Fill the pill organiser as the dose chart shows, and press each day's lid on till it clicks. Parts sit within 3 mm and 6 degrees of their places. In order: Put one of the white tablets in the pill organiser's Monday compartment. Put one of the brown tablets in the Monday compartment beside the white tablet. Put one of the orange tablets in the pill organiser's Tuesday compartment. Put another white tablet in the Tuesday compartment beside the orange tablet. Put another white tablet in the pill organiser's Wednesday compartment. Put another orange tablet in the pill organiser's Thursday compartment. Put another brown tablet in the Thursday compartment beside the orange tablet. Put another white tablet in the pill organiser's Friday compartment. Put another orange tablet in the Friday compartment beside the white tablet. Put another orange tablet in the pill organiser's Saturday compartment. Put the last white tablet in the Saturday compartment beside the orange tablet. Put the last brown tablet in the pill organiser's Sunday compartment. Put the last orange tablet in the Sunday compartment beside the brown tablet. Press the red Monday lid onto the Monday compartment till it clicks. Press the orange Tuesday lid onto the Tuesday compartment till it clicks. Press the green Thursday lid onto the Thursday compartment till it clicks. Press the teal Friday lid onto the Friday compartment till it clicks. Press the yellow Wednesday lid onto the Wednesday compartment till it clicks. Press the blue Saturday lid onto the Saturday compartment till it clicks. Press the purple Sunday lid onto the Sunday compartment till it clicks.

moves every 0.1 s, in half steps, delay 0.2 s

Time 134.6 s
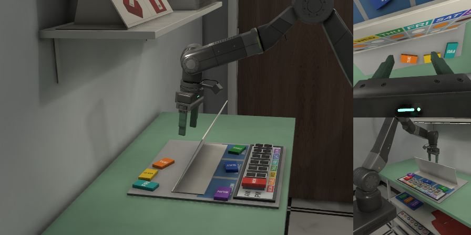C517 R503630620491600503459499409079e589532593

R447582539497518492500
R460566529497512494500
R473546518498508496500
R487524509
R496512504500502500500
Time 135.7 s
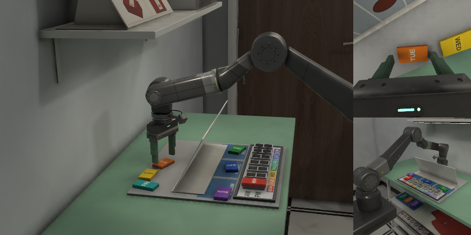C517 R485657633500600500442500419079e565563601

R502514500
R502510500
R502506500500500500481
hold
hold
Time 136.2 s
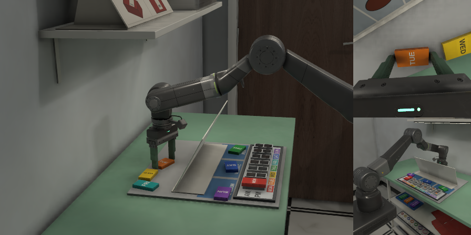C517 R485661633500600500442500419079e564565602

hold
hold
hold
R502496500
R502486500
R502474500500500502500
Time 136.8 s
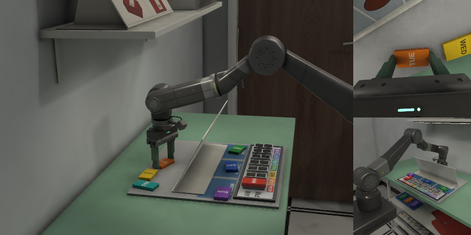C517 R485662633500600500442500419069e564566602

R506468496500498502500
R515466493502494504500
R529446485503488508500
R542424478505482510500
R554406469505476512500
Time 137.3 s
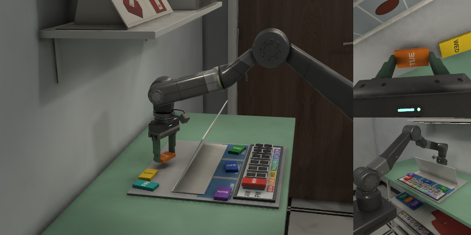C517 R486656632499600501443500418069e567560601

R563402464507472513500
R569400464507470513500
R571402464507468511500
R573408462507464507500
R577416459506460503500
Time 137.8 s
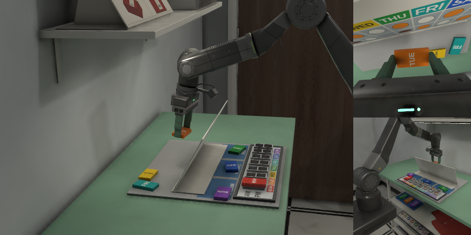C517 R503629624485599504467499406069e588533594

R587440458506452499500
R595466456508444497500
R598500453510436495500
R600528453511430493500
R593558456509424489500
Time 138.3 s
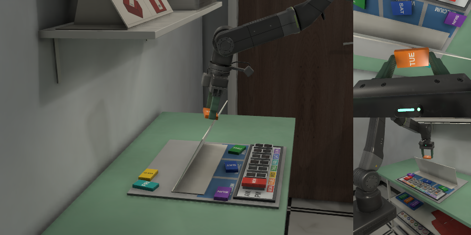C517 R526613612480598503512506401069e615515588

R581578461509422487500
R565596464509420485500
R557602467507422483500
R550602472503428484500
R542594476501438488500
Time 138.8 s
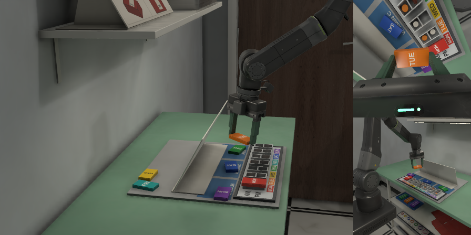C517 R548633601490600501575508435069e622512584

R531572481501454492500
R521550486501468494500
R513530493500482496500
R508514497
R504504500500498500500
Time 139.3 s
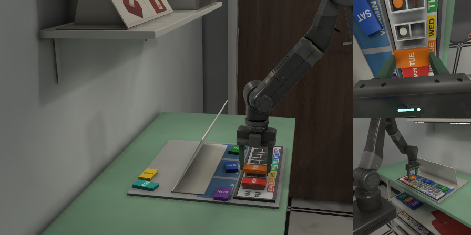C517 R556654596500600500597500475069e608518582

hold
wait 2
R500500502
R500502502
R500504500
R502504500
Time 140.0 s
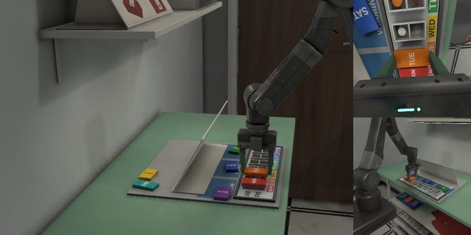C517 R557655596500600500597500477069e607519582

R502504500
R502506500
hold
hold
hold
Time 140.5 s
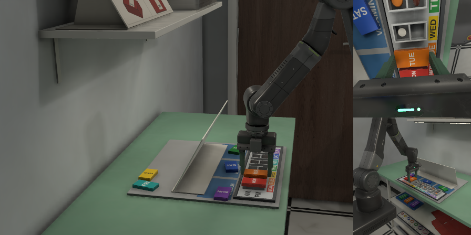C517 R557657596500600500597500477069e605520582

R502506500
R502514500
R502516500
R502516500
R502518500
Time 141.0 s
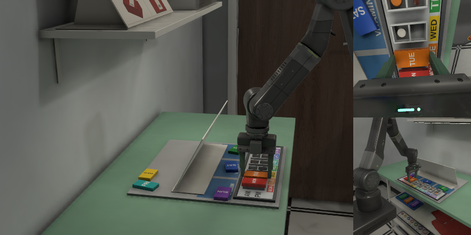C517 R557658596500600500597500477069e604521582

R502516500
R502510500
R502502500500500500510
R502500500
hold
hold
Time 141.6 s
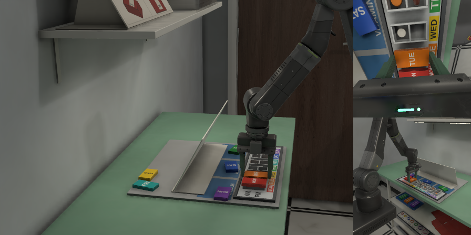C517 R557658596500600500597500477069e604521582

hold
hold
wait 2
R502482502
R502468502
R501472510500508500500
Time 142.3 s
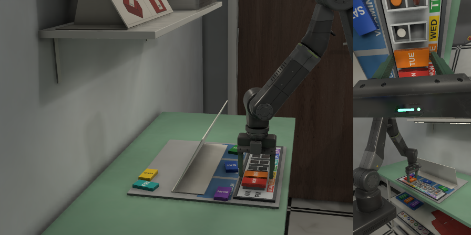C517 R557658596500600500597500477079e604521582

R498484520498516500500
R497492540498532500500
R497496556498546500500
R494498571498556502500
R493498579498562502500
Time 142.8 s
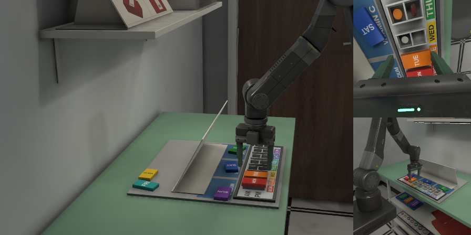C517 R556652603500600499592500460079e608519584

R493498583498564502500
R493500581500564502500
R495502581500566502500
R493504581500566502500
R493504581500564502500
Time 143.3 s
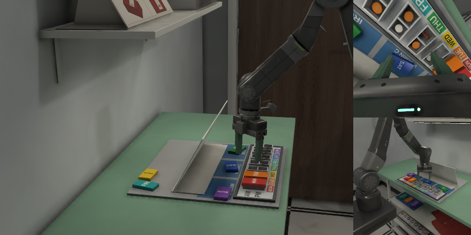C517 R554652624497600498554500416079e606521595

R493506581500564502500
R493508581500564502500
R495508579500564504500
R494508575502560504500
R494510569502556502500
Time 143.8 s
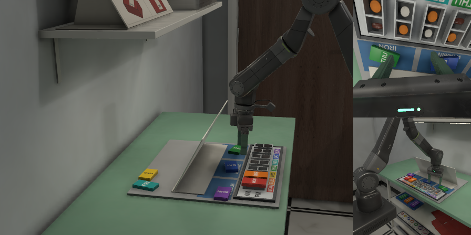C517 R551655646495600500494500400079e602525607

R494510553500544502500
R497510536500530502500
R500506520502518502500
R501504508502508500500
R502500502
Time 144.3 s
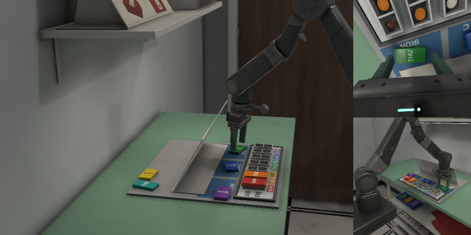C517 R549657661494600503454499411079e599530616

hold
hold
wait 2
R500506498
R500514498
R500516498
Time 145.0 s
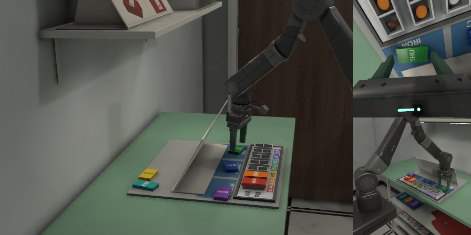C517 R549658662494600503453500412079e598531617

R502512498
R502508498
R502504500500500500481
hold
hold
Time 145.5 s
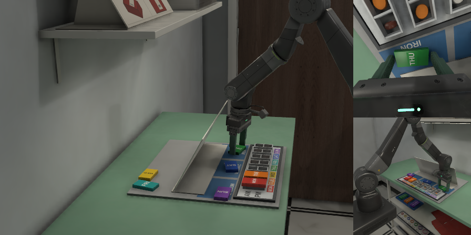C517 R549662662494600503453500412079e596533618

hold
hold
hold
hold
R500486498
R502476496
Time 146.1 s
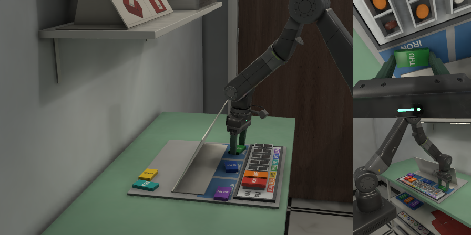C517 R549662662494600503453500412069e596533618

R503474492500492502500
R505480488500484500500
R510484475500470500500
R513486463500454500500
R516484454500444500500
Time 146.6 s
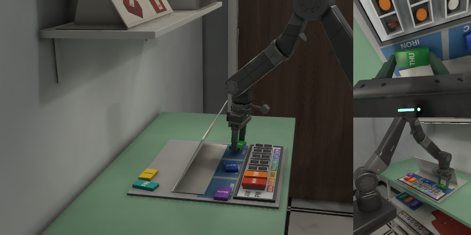C517 R550657660494600503461500408069e599530616

R518484450500438500500
R518486448500436500500
R518488448500434500500
R518490448500434500500
R518494448500436500500
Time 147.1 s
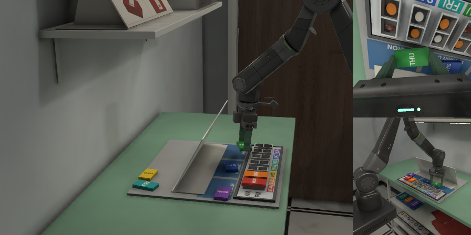C517 R554653648493600499515500401069e604525610

R518496448500436500500
R518498448500436500500
R518498450500436500500
R518500450500436500500
R518502452500438500500
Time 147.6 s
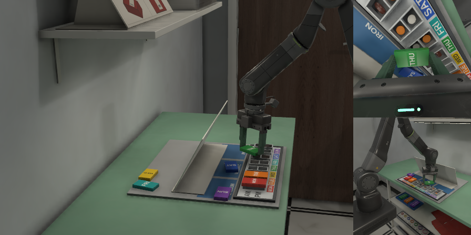C517 R558652635494600496565500424069e608521603

R516504454500444500500
R513508465498456500500
R510508477498470500500
R507506487500482500500
R503504494
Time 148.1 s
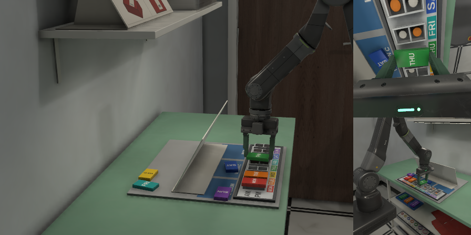C517 R562654623498600493596500471069e609519598

R502502496500498500500
hold
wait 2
R500500500
R500502500
R502504500
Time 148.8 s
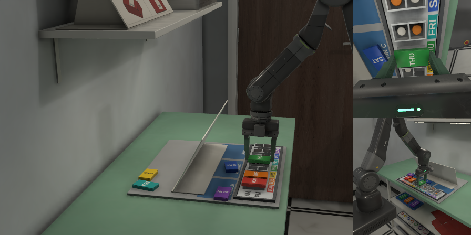C517 R563655621498600493597500476069e608519597

R502504500
R502506500
R502506500
hold
hold
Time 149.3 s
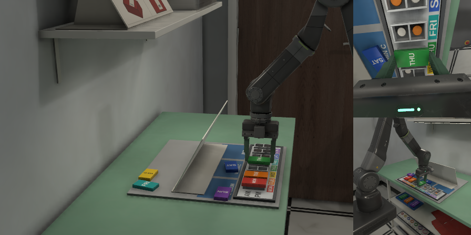C517 R563656621498600493597500476069e607520598

hold
R502508498
R502516498
R502516500
R502518500
hold
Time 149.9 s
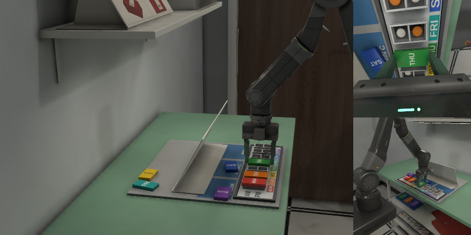C517 R563658621498600493597500476069e606521598

hold
R502510500
R502502500500500500510
R502500500
hold
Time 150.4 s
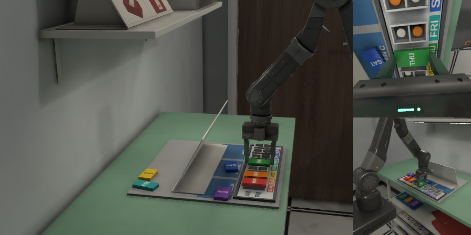C517 R563658621498600493597500476069e606521598

hold
hold
hold
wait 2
R502482498
R500466498
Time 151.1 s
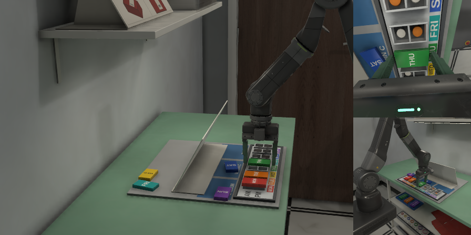C517 R563658621498600493597500476079e606521598

R497468490502498502500
R488480479504494502500
R472482452508484503500
R456478428515478509500
R444480406521472512500
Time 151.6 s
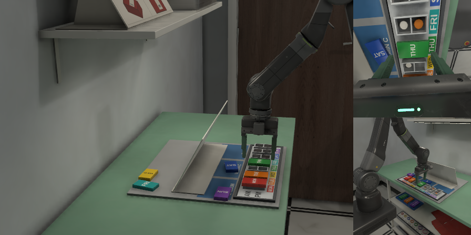C517 R561652618497600495598501480079e610518595

R435486395523470512500
R429492392525470514500
R427494392525472516500
R423496396523476516500
R417498403519484514500
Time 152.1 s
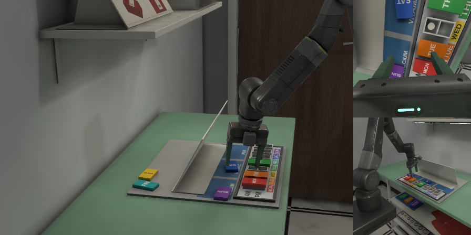C517 R544648591485598514599514508079e610518578

R405498422511502507500
R395496443502518500500
R391496469494534495500
R393494489487544491500
R394498509481548490500
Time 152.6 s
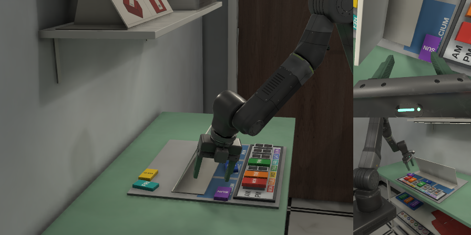C517 R518647569480595525598518509079e598527563

R396502525479548490500
R397508543479542492500
R402516557480534496500
R414524570480524498500
R428530572482514500500
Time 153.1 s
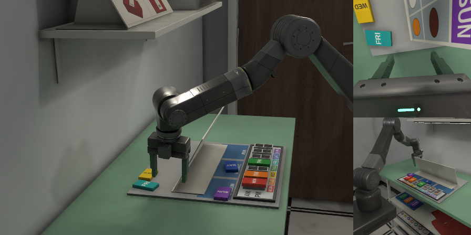C517 R489649575499599513594506466079e576547566

R449528559486506501500
R469522541492502503500
R486514521496500502500
R495506510
R498502504
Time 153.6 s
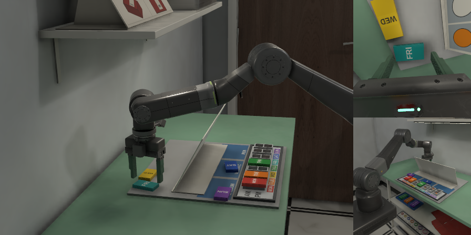C517 R474656590501600500590500456079e562567578

hold
R502498500
hold
R502498500
R502508500
R502518502
R502520502
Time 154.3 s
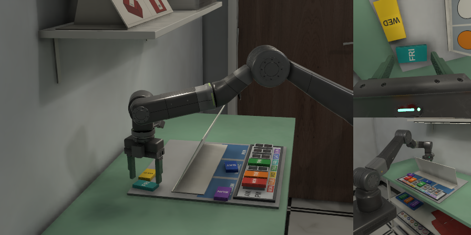C517 R473657590500600500590500457079e561569579

R502516502
R502510500
R502504500500500502481
R502500500
hold
